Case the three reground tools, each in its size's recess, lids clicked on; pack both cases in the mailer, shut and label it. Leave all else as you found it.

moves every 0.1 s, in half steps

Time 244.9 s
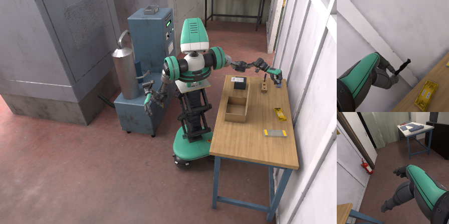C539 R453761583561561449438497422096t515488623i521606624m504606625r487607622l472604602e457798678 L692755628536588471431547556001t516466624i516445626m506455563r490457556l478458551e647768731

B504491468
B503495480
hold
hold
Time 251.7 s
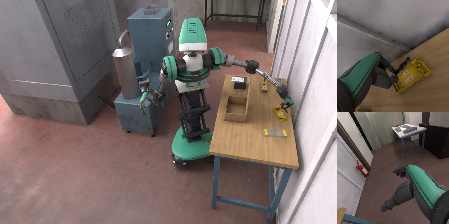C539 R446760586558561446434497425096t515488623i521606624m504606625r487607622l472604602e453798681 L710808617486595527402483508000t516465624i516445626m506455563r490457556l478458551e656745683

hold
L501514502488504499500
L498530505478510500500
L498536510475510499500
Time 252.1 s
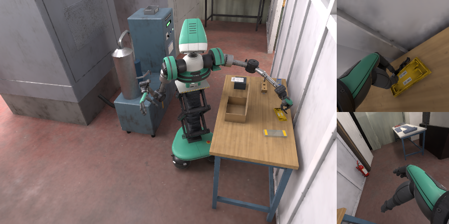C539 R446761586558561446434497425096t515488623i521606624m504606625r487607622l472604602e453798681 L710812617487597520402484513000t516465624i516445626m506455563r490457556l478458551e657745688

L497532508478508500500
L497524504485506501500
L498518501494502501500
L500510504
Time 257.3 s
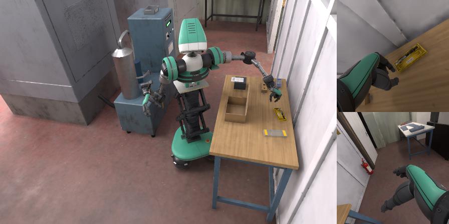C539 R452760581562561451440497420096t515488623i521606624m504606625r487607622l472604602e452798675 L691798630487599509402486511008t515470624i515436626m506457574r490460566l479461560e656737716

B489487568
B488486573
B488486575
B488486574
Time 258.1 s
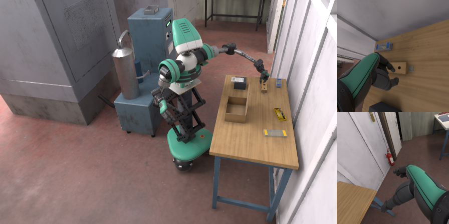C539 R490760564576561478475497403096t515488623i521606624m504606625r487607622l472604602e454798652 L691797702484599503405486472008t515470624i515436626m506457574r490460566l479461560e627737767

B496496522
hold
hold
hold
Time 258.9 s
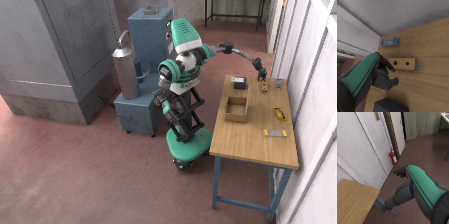C539 R496760563577561483480497402096t515488623i521606624m504606625r487607622l472604602e455798649 L689797711484599502407486467008t515470624i515436626m506457574r490460566l479461560e623737772

L498500492499500498500
L495502482498500496500
L493504472495500494500
L491504464492500493500e501520493
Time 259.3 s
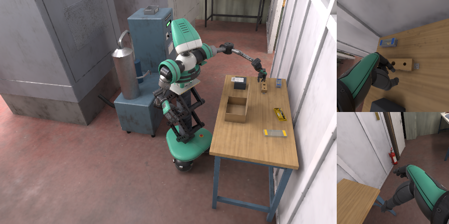C539 R496760563577561483480497402096t515488623i521606624m504606625r487607622l472604602e455798649 L689798708487599501406488467008t515470624i515436626m506457574r490460566l479461560e624738771

L489504456491500491500e500530491
L484506450487498488500e499534489
L482504446485496488500e497534490
L478504448482494487500e494540492
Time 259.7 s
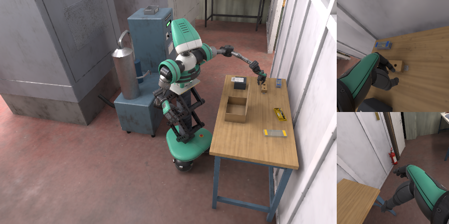C539 R496760563577561482480497402096t515488623i521606624m504606625r487607622l472604602e455798650 L686799697494599492406492467008t515470624i515436626m506457574r490460566l479461560e623745769

L478504453478492487500e489546497
L480502461475488486500e484550499
L484498472472482485500e478552505
L486494487470478486500e471552510
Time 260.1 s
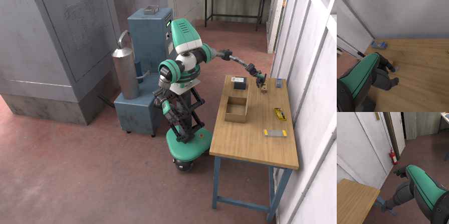C539 R496760563577561483480497402096t515488623i521606624m504606625r487607622l472604602e455798649 L682799688506596474409495460008t515470624i515436626m506457574r490460566l479461560e620755768

L491494505470474486500e465552515
L498490523471468483500e459550521
L504486543471464483500e453548526
L509482561473462482500e448542531
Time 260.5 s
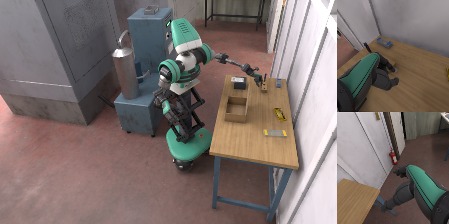C539 R496760563577561483480497402096t515488623i521606624m504606625r487607622l472604602e455798649 L682797691522589459417495444008t515470624i515436626m506457574r490460566l479461560e612765773

L512480577477460481500e446536534
L512476590480460479500
L511474600483460480500
L509470605486462478500e444512535
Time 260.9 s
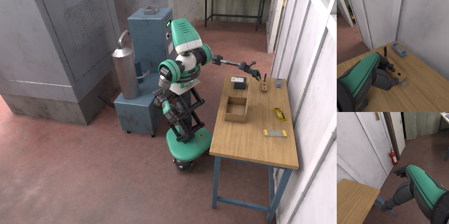C539 R496760563577561483480497402096t515488623i521606624m504606625r487607622l472604602e455798649 L686791710549575456438494422008t515470624i515436626m506457574r490460566l479461560e599772781

L504468606491464478500e448502535
L501466598494466479500e454498533
L498468589497470481500e460498527
L498470575498476483500e467496524
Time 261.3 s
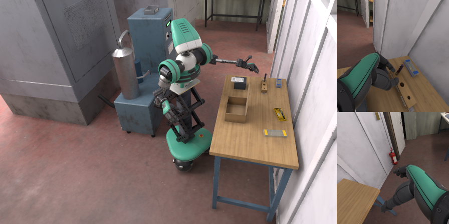C539 R496760563577561483480497402096t515488623i521606624m504606625r487607622l472604602e455798650 L687783732569564466458497409008t515470624i515436626m506457574r490460566l479461560e589772788

L496474558500482487500e474494520
L497482542499488489500e481496512
L498488523499492494500e490498507
L500496509501496497500
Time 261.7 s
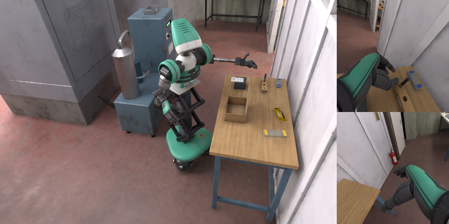C539 R496761563577561483480497402096t515488623i521606624m504606625r487607622l472604602e455798649 L686779742577557473467500406008t515470624i515436626m506457574r490460566l479461560e584771791

L501498502
hold
hold
hold
L509518495t500502500i500499499
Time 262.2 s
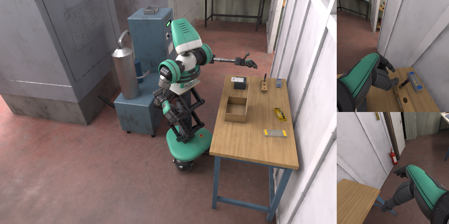C539 R496760563577561482480497402096t515488623i521606624m504606625r487607622l472604602e455798649 L687779742578557474468500405008t515470624i515436626m506457574r490460566l479461560e585771791

L521540492t500506500i500494499
L532558488e517502489
L538568487e522502486
L538572487e525504483
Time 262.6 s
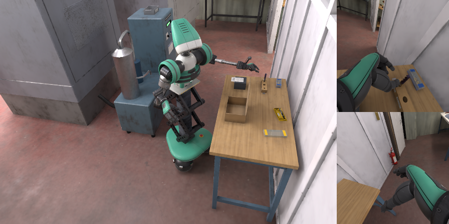C539 R496760563577561482480497402096t515488623i521606624m504606625r487607622l472604602e455798649 L693790740578557474468500405017t515475624i515431625m506456574r490460566l479461560e588772788

L537572488e525508478
L532560488e521508480
L525546492e516508483
L513526495
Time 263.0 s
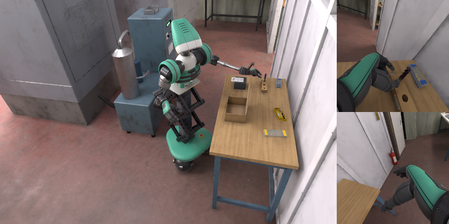C539 R496761563577561483480497402096t515488623i521606624m504606625r487607622l472604602e455798650 L699803738578557474468500405017t515476624i515430625m506456574r490460566l479461560e593773784

hold
hold
hold
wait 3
L501500502
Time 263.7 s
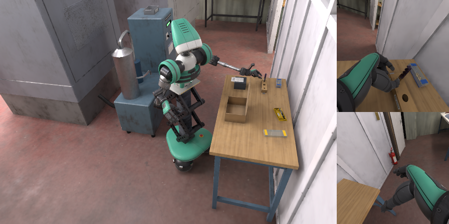C539 R496760563577561483480497402096t515488623i521606624m504606625r487607622l472604602e455798649 L700804738578557474468500405017t515476624i515430625m506456574r490460566l479461560e593774784

hold
hold
hold
L512510496500498500500t501498500
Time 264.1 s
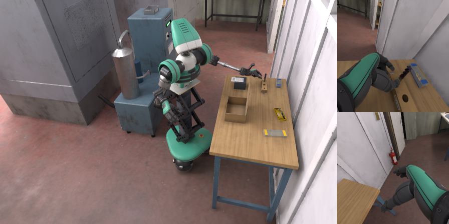C539 R496760563577561483480497402096t515488623i521606624m504606625r487607622l472604602e455798649 L700804738578557474468500405017t515476624i515430625m506456574r490460566l479461560e593774784

L521520492t501494499i501504499m500500499r500500499l500500499
L527522491500498500500t500499500i500499500m499500500r500499500l500501500
L527522491t500496499i500504499m500500499r500500499l500500499
L525518492t500493499i500507499m500500497r500500497l500500498
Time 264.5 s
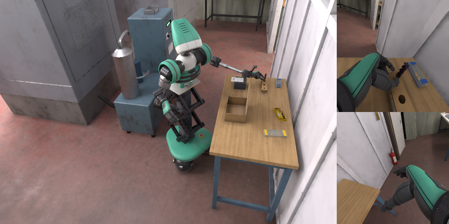C539 R496761563577561483480497402096t515488623i521606624m504606625r487607622l472604602e455798649 L706809736578557475469500405012t515472624i516433624m506456573r490460565l479461559e597776779

L521516492t501490498i501510498r500500497l501500497
L513510495t500505501i500497501m500500502r500500501l500500501
Lt499509502i499494502m500500502r500500502
Lt499511502i498492502m500500502l500500502
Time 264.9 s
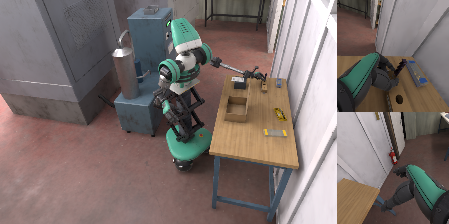C539 R496761563577561483480497402096t515488623i521606624m504606625r487607622l472604602e455798649 L708811735578557475469500405014t515474624i516432625m506457573r490460565l478461559e598777776

Lt500504501i499497501m500500501r500500501
Li500499500
Lt500499500
Lt500494500i500504500
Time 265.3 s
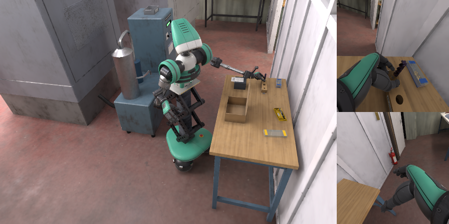C539 R496760563577561483480497402096t515488623i521606624m504606625r487607622l472604602e455798649 L708811735578557475469500405017t515476625i515431626m506457574r490460566l479461559e598776777

Lt500493500i500505500
Lt500493500i500506500
Lt500494500i500506500
Lt500494500i500506500
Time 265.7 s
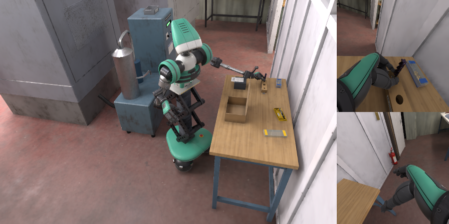C539 R496761563577561483480497402096t515488623i521606624m504606625r487607622l472604602e455798649 L708811735578557475469500405005t515468625i515438626m506457574r490460566l479461559e598776777

Lt500500499i501506500
Lt500497499i500503499
Lt500492497i501507497m500500499r500500499
Lt501484496i501510496m500500497r500500497l500500498
